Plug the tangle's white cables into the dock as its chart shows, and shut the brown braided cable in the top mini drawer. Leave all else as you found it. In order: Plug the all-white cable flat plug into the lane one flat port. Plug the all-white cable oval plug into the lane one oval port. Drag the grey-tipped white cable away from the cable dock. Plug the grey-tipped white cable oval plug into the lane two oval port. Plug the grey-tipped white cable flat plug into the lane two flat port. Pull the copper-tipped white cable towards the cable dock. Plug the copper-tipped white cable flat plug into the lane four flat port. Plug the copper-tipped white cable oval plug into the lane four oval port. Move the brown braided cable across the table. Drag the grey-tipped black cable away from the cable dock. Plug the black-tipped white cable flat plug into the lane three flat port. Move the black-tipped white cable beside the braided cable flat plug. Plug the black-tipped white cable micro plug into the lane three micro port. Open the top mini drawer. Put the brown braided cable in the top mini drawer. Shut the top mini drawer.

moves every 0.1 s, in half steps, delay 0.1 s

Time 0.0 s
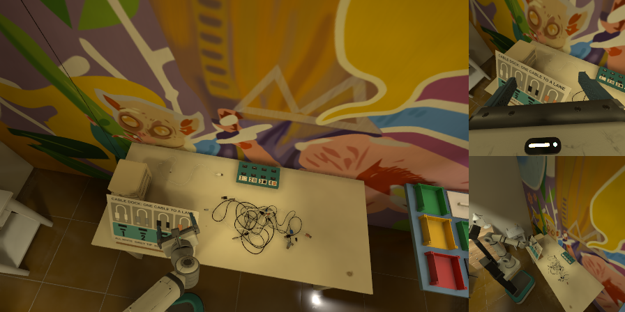C561 R457750318472554579592492538110e417679209

hold
B501500497
B503500490
B506500477
B510500463
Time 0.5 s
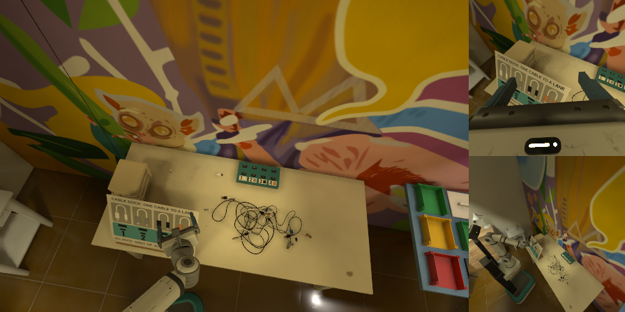C561 R458750319472554580592492537110e417679210

R503500501 B513500449
B515500435
B518499423
B521499412
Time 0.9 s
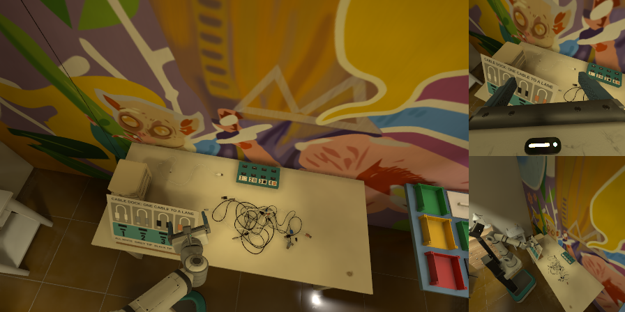C561 R469750321481554582596492528110e417679216

R503502501 B522499403
B522499393
B525497387
R504502502500502500500 B526496387
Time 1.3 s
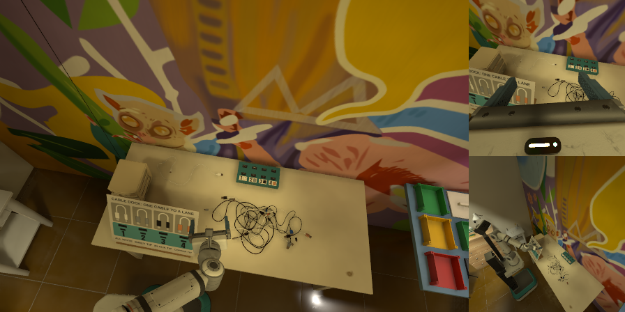C561 R491749319498554584599492507110e419679227

B524499388
B524498386
B526494395
B522498406
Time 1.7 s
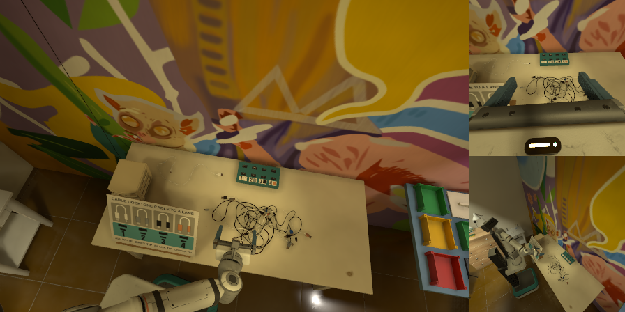C561 R518749309520554582598492481110e424679239

B519499409
B519494423
B515496435
R499500502 B511498444
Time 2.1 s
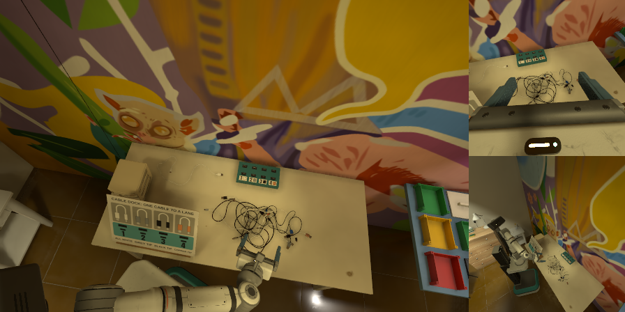C561 R538751299536554576592493462110e431679248

B509495456
B506494468
B502495479
R491496501500498500500
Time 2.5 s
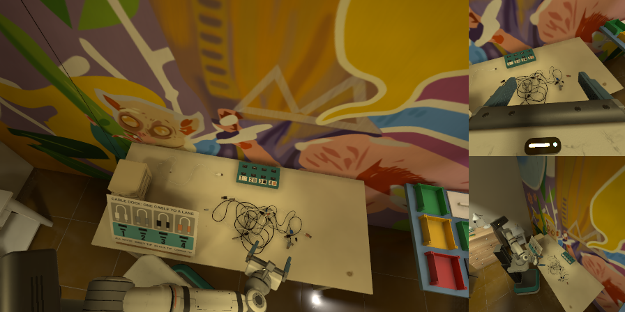C561 R544750292543554572588493453110e434679252

R499500502500498500500
hold
hold
hold
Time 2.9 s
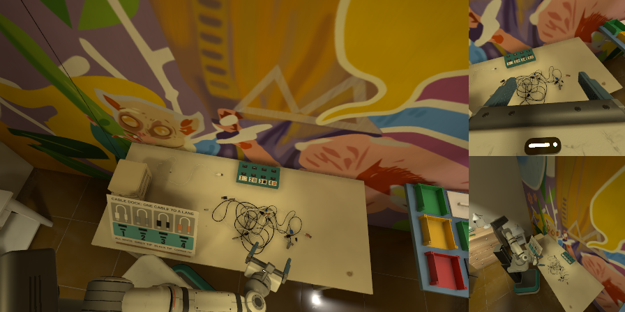C561 R544750291543554572588492453110e434679252

R500500500
hold
hold
hold
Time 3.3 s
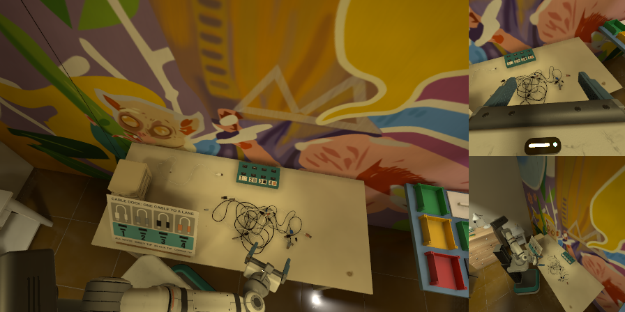C561 R543750291543554572588492453110e434679252

R497508509497496503500 B500500500
R489516521494488504495
R479528537489480509500
R475542557484472511489
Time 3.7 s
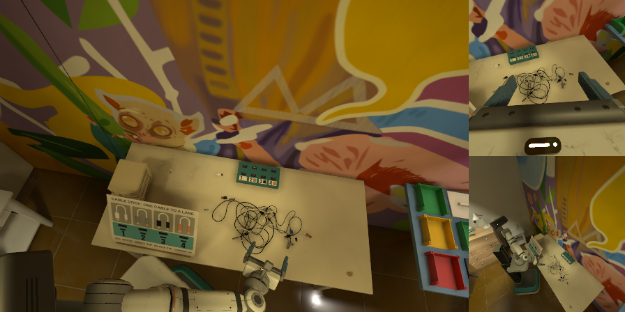C561 R541752293537557573591493459110e435679251

R467554573478464514500
R459560577473458516493
R458562581470454515500
R460564582471452511494
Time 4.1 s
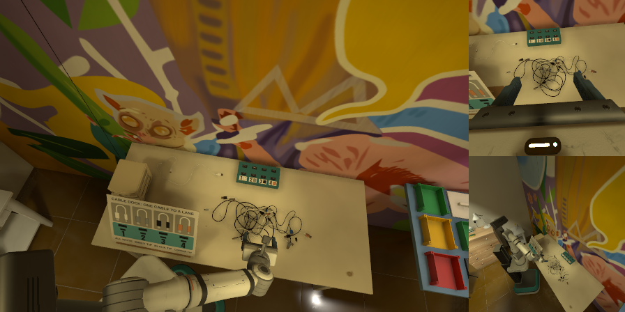C561 R534764309511573568599498486093e445678251

R459564579470454509500
R459564577468454506495
R461562578468454502500
R466562577468456500494
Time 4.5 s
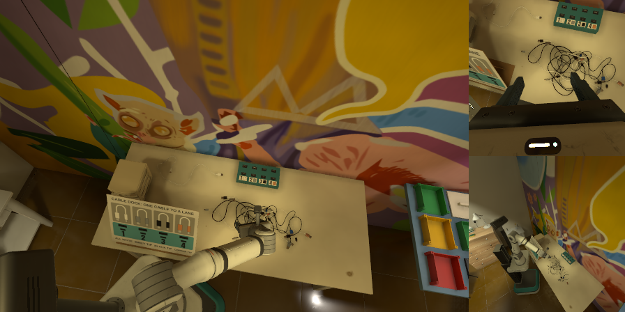C561 R525779327486587547598505521082e461680259

R466560575470458496500
R468560576469458492495
R470560577470458488500
R472560577473460487494
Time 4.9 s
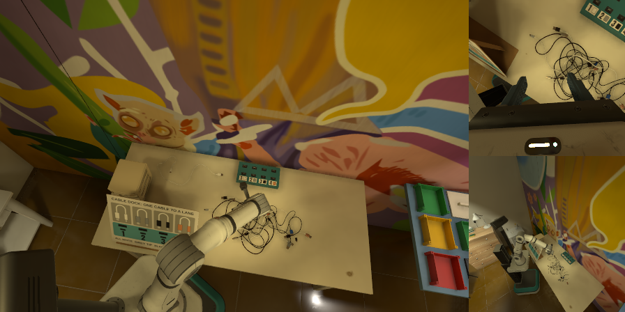C561 R518792344479596519586509550071e472685276

R472560577474462483500
R474560578477462482494
R473558580478464478500
R475558580480466477495
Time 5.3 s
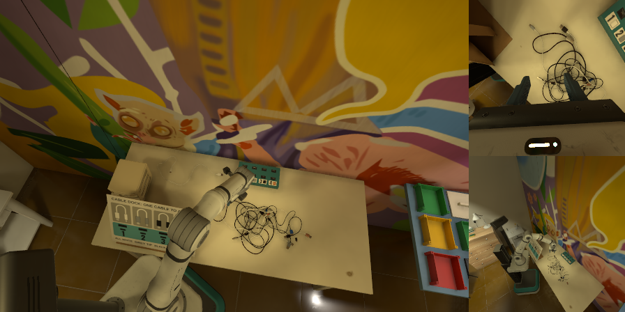C561 R512806361490599494570511571059e475694296

R477558583483466475500
R479558582484466472494
R478558583487468470500
R478556585491470472494
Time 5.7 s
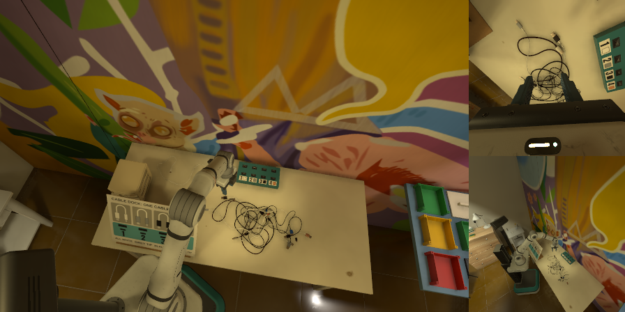C561 R506818379513597481552510585048e472707316

R478556585493472470500
R480556586496472469495
R479556588498472468500
R479556588501472466494
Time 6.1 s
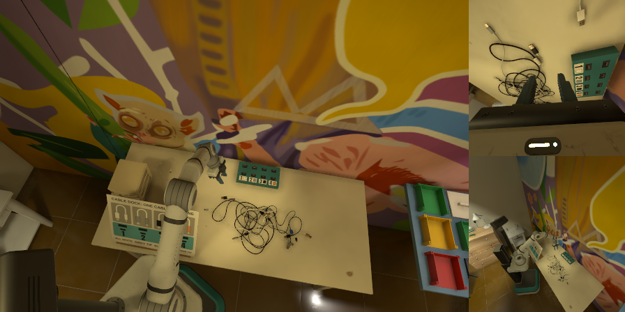C561 R501831398539590481534505594037e464722332

R482560580501474466500
R484564566500476468496
R490564547498480474500
R496558532499484478500
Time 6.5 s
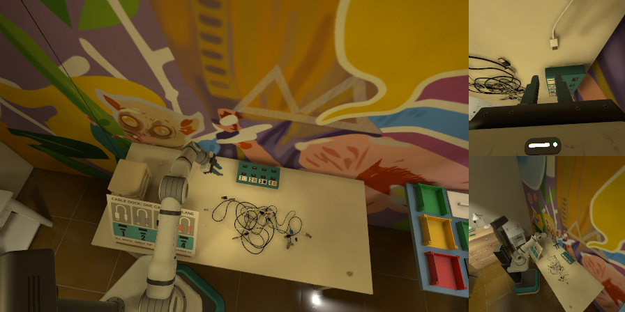C561 R497844414562578490516500599027e454741344

R501544515499488485500
R503530505497492491500
R502514501499496496500
R501506498501500498500
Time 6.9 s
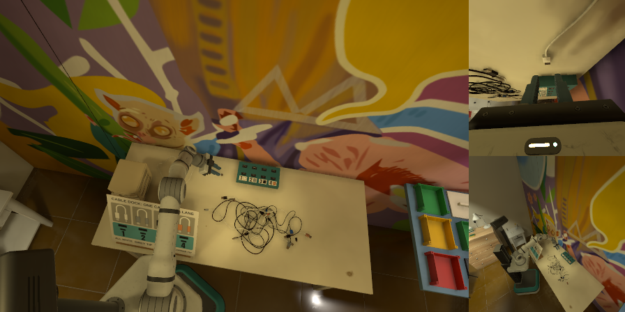C561 R497853417570571494509500600027e451752348

hold
hold
R500506500
R499512502
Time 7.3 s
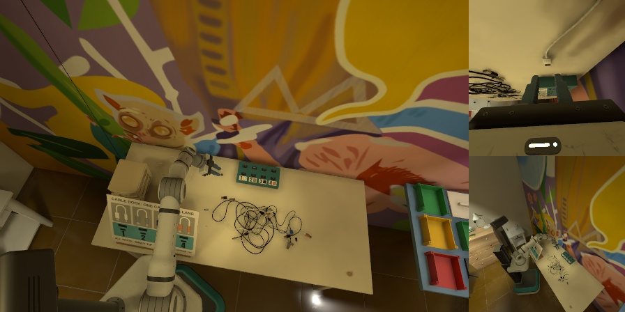C561 R497854417570571494509500600027e451753348

R499522502
R499526504500502500500
R499522502
R499514502
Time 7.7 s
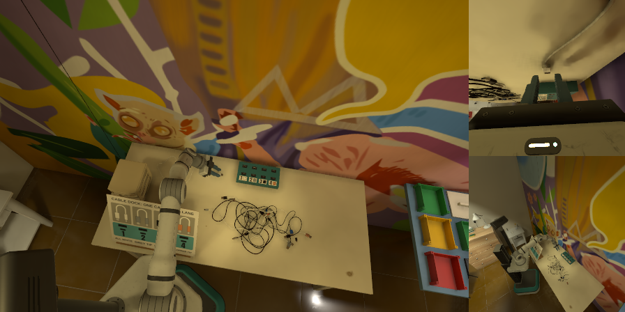C561 R497858418570571493510500600027e451757349

R500506500
hold
hold
hold
R500502500
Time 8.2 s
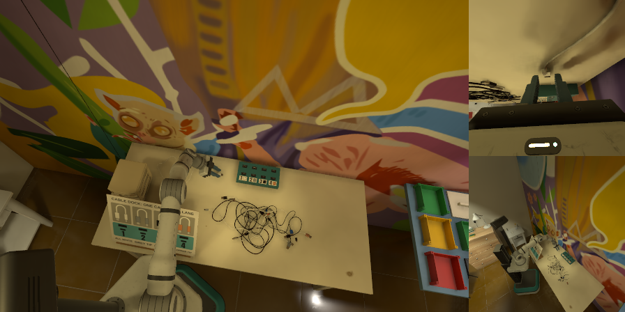C561 R497860418570571493510500600027e451759350

R500508500
R500512500
R500510500
R498510499
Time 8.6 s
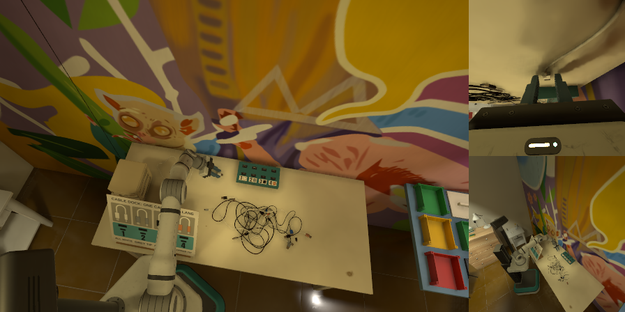C561 R497862418570571493510500600027e451760350

R499512497
R500500500
hold
hold
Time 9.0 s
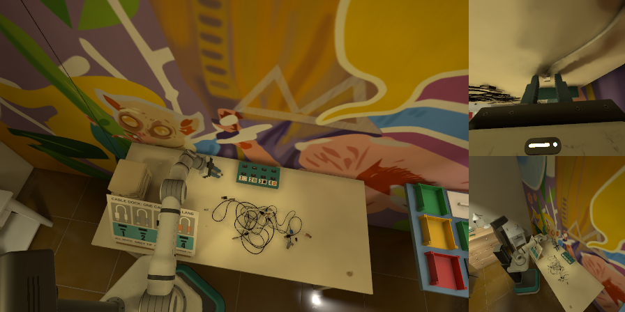C561 R497862418570571493510500600027e451761350

hold
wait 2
R497498497
R497498497500500500473
R496500499
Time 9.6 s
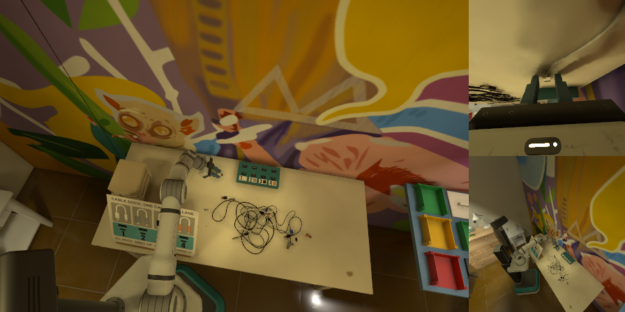C561 R496862418570571493510500600027e451761350

hold
hold
hold
hold
R500490500496494501500
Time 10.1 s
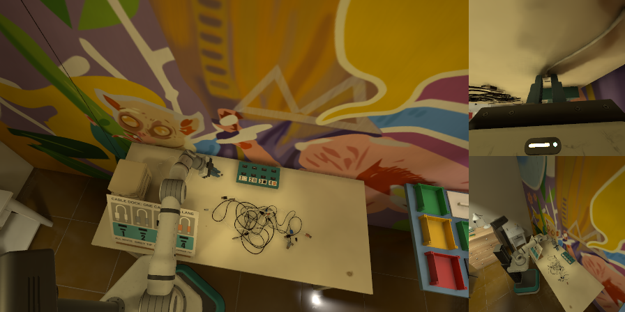C561 R496862417570571493510500600014e451761350

R500478500489488501500
R502462501481480500500
R503448499475470500500
R502434494466462499500
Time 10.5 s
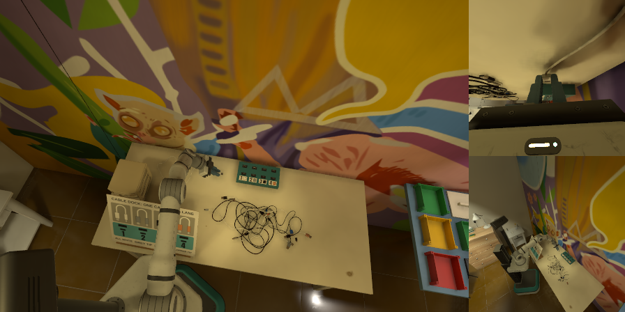C561 R496858418571570494501508600014e450757349

R502422494462456500500
R502420494458454499500
R504418493458454499500
R505418491459454497500
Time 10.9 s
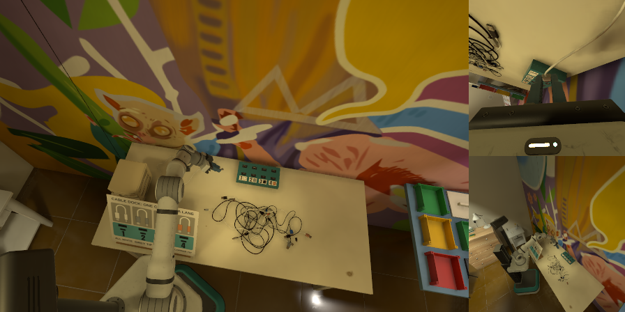C561 R497842417573569498470534589014e450743345

R505416491459456497500
R503418492458456494500
R503418492458454494500
R504416493460454495500
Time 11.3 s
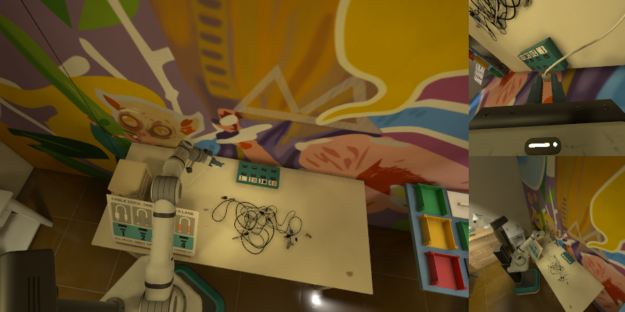C561 R498824415575567502446559559014e450729339

R504414493460454493500
R504414493459454490500
R503414492457454490500
R504412493458456488500
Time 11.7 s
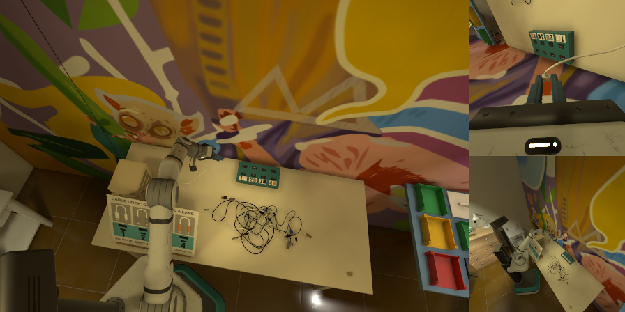C561 R498805413576564509436575517014e449717330

R504412493460456487500
R504412493460456487500
R503412491459456484500
R504410493458456482500
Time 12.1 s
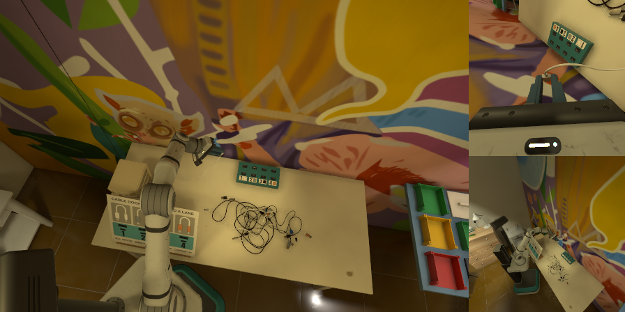C561 R499786412578560516445579472014e449706321

R504410493458458482500
R504408493458460480500
R504408493459460478500
R504408493459460478500
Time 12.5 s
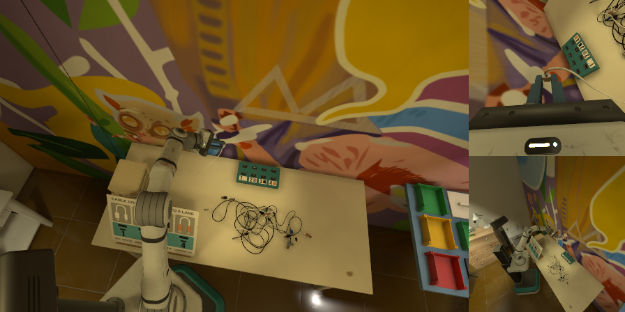C561 R500767410580555523471570434014e448698311

R504408493458460475500
R505406491458462473500
R503406492459464472500
R504406493457464471500
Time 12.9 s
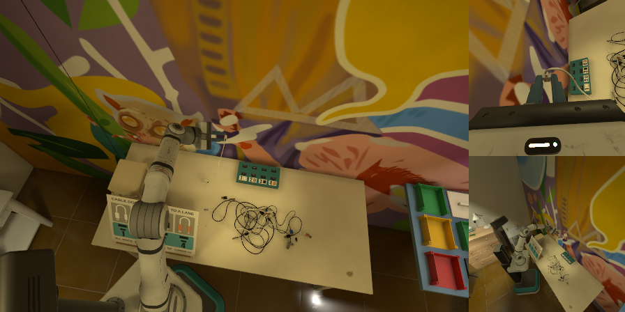C561 R501746409582549531505547412014e448691301

R504408493457466471500
R504416493463472473500
R502430494470476475500
R501450496479484482500
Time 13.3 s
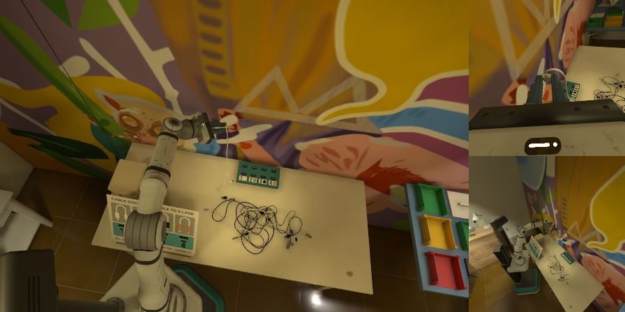C561 R502727407583541537534515407014e447687293

R503468497485490489500
R502484501494496494500
R500496500499498497500
hold
